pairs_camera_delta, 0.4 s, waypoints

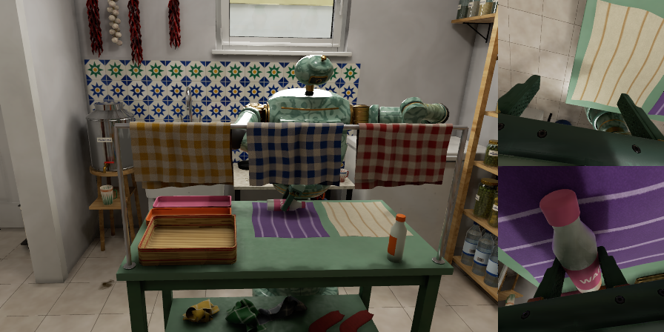R 136 153 1359, -44 86 25, 4 30 -95, 44. L 585 -2 1305, -2 95 30, -100 0 -5, 110. Base. Camera 596, 2 -95 -30

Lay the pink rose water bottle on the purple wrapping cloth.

R: position x=+0 y=+17 z=+3 rotation rx=+0.1 ry=-0.5 rz=-0.1 grip=-5 | L: position x=+0 y=+0 z=+0 | base forward=+0 left=+0 turn_left=+0.0
